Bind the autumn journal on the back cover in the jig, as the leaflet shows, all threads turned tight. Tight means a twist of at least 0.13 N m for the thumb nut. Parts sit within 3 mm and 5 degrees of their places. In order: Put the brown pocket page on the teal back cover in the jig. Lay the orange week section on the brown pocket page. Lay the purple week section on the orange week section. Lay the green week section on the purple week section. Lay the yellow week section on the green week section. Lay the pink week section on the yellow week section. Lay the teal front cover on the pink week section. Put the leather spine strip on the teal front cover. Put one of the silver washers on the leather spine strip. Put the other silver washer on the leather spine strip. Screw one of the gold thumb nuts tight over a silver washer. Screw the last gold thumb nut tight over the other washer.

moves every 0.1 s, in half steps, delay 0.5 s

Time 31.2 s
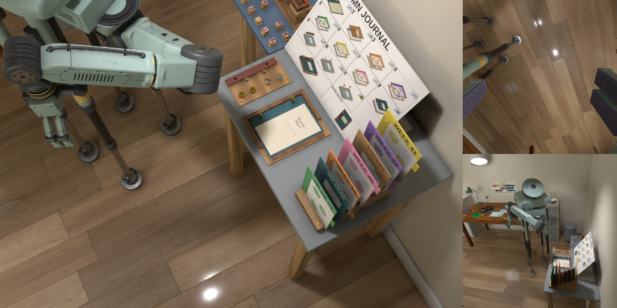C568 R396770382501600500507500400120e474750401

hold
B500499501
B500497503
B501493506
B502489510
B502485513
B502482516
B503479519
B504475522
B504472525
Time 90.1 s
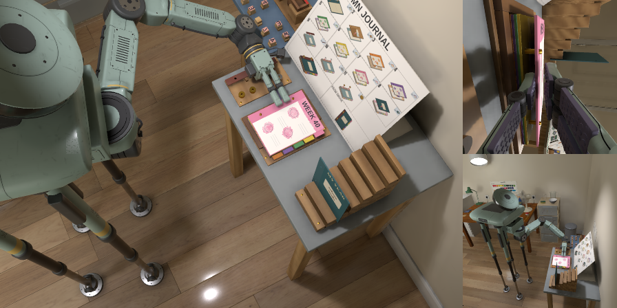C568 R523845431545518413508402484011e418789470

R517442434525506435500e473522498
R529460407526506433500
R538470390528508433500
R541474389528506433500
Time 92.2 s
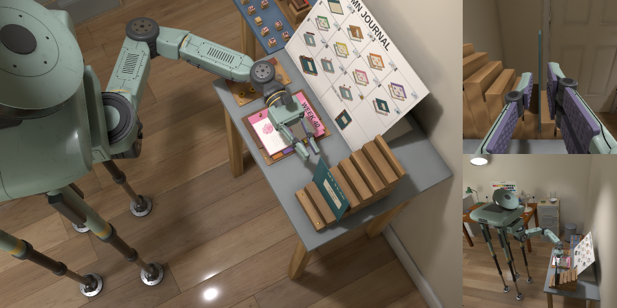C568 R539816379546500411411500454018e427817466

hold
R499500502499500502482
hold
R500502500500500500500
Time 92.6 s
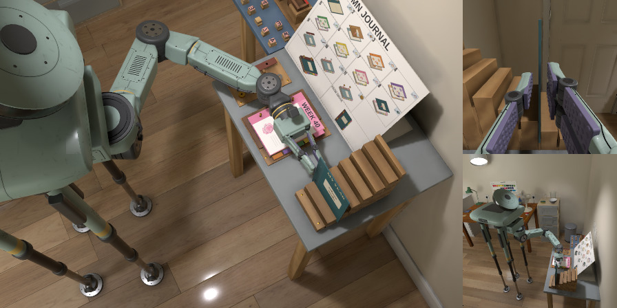C568 R543820370546500411411500454018e434819464

hold
R500500500
hold
hold
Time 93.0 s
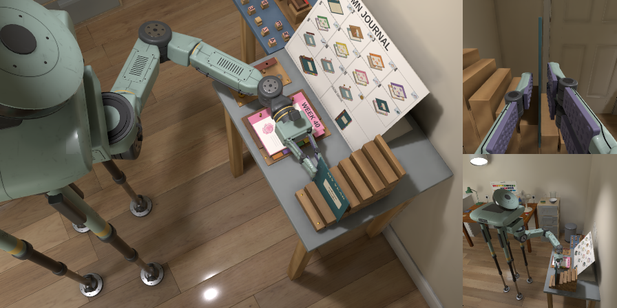C568 R543820370546500411411499454014e434819465

hold
hold
hold
R492478512
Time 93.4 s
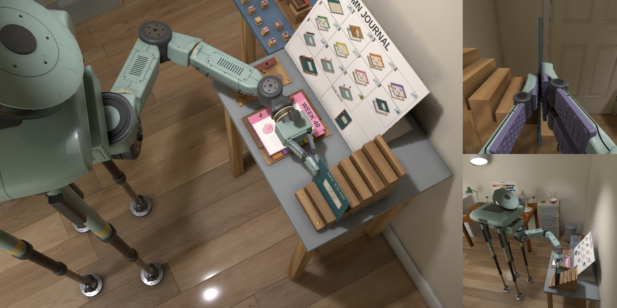C568 R543821370546500411411500454002e434819465

R485460531
R467462561
R454480585
R447492603e413496504
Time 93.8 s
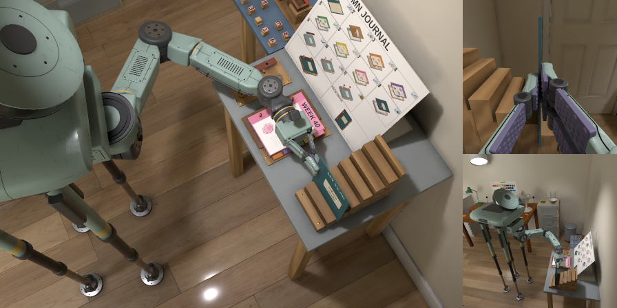C568 R543821370546500411411500454002e434819465

R446498607498500501500e415494500
R445504609495500509500e423486498
R451508604489500522500e438478498
R468516587481498542500e460462503
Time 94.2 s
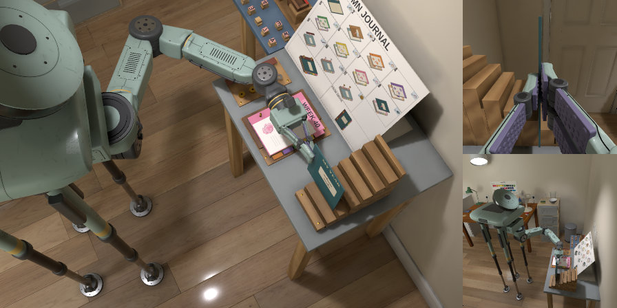C568 R537814381546501411411500454002e424815467

R485522564474496561500e483446508
R496526551469494570500e497436510
R496528549468494574500
R496528549468494574500
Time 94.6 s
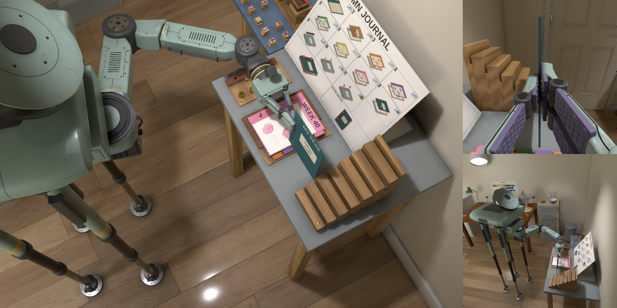C568 R526815404547501412412491453002e408812467

R496528549470494573500
R497532547472492569500e520440504
R498540543472492569500
R499558537473494565500
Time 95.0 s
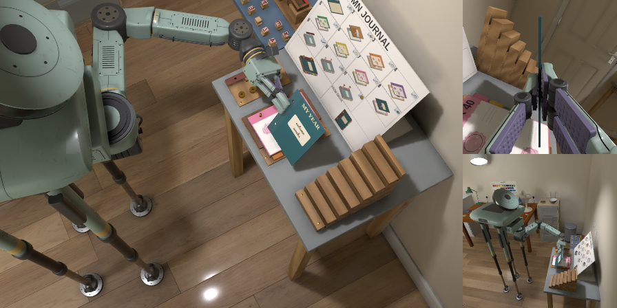C568 R524820416549506413430443457002e406800469

R502574530477496558500
R502574521480496546500
R500560513486496533500
R500534506493498517500
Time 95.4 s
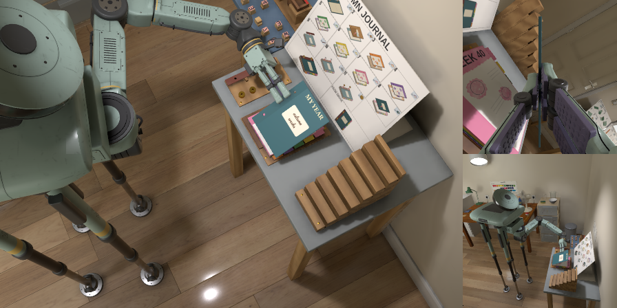C568 R523827426548512413472408471002e410788469

R501512502498500506500
hold
R500500500
hold
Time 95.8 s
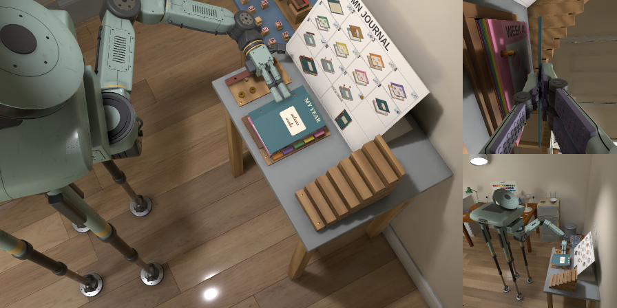C568 R524841431546516412506401485002e417789470

R500506500e502496501
R500510500502500499500
R499512502504500499500
R499512502506500502500
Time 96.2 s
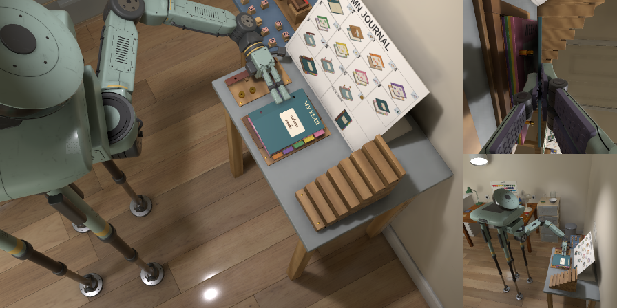C568 R524842431545516412508401486002e418789470

R500508500
hold
hold
hold
R500502500504500501510
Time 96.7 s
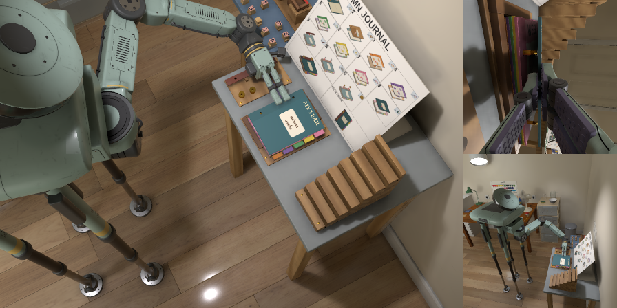C568 R524844431545517412508401485002e419789470

R500502500502500501506
hold
hold
hold
hold
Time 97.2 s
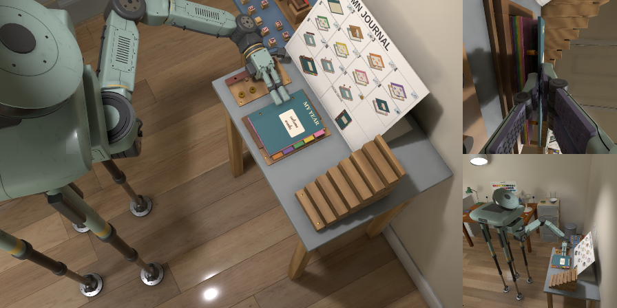C568 R524845431545517413508402485002e419789470

R499498504
R494490513
R491488516e484504499
hold
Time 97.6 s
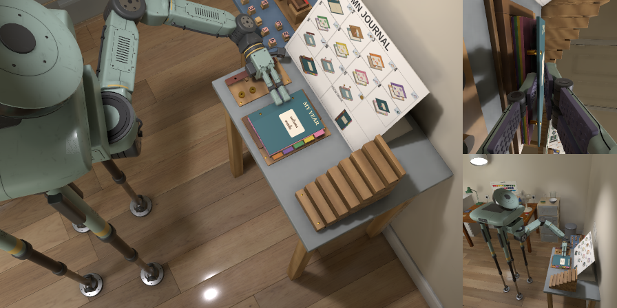C568 R524845432545518413508402484011e419789470

R499498502500500500500
hold
Re453602490
Re450608492
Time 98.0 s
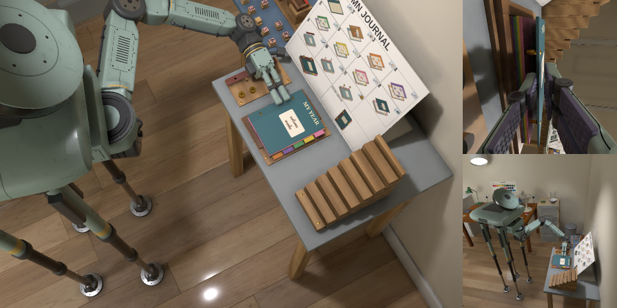C568 R523844433545518413508402484012e417789470

Re450608492
hold
hold
hold
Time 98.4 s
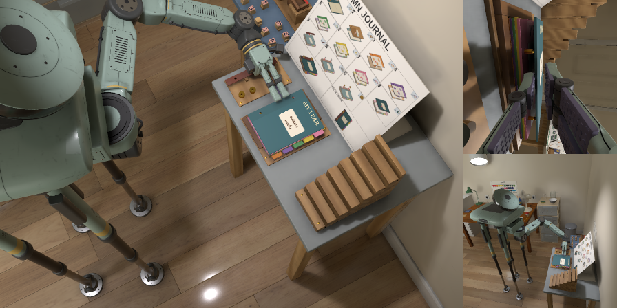C568 R523843434545518413508402484012e417789470

Re449612489
Re448614491
R498500499500500500518
R493494510505500504500
R484488525514500508500
R478480533529500515500
R473476534545500524500e439494495
R473474534556500529500e418584497
R472478546560496530500
R471484548564496531500
R470490537561500533500e499514502
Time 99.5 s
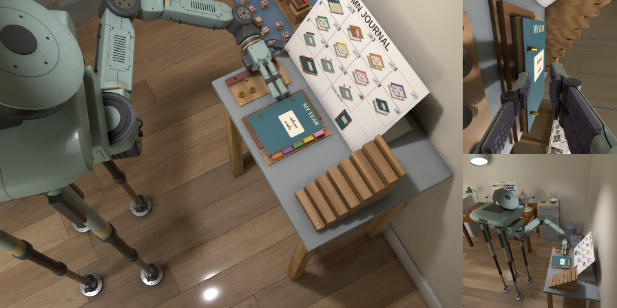C568 R520841438544530415514405474030e415781469

R471500535557502531500e510592509
R471508548559498532500
R469506541559500532500
R469506535557500531500
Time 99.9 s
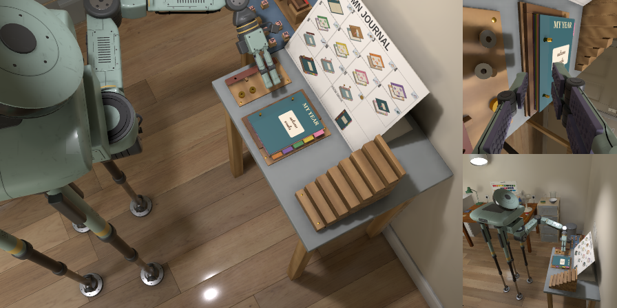C568 R514836446534570437532428438030e405779468

R475504530547500526500
R480504525537500521500
R488502513523500513500
R496500505
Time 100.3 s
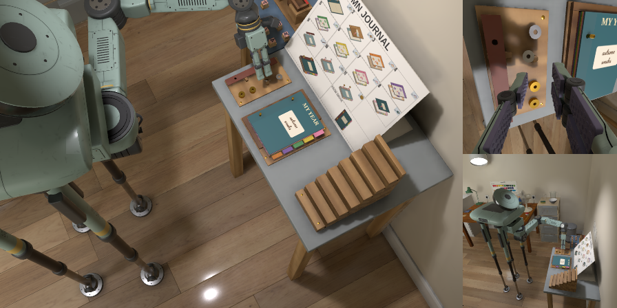C568 R508837454515595473544469416030e408782469

hold
hold
R501524498
R499548498498502501500
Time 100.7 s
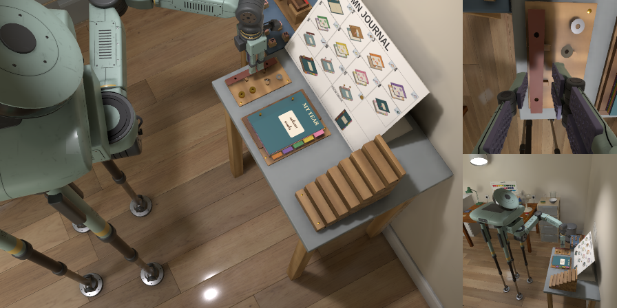C568 R503837459501600500546499411030e413769467

R500552500
R500540500
R500520500
hold
